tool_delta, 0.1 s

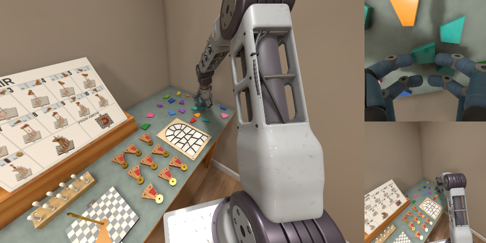R 150 494 656, 14 99 10, -60 0 80, 29, tips 18 -24 131, 18 22 131, -18 11 128, -18 -12 128. Base. Head -12 44. Camera 1322, 0 70 72, 100 0 0

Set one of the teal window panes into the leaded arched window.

R523484489505500527485t500506497i500490495m500500500r500499500 B500500500 E500500
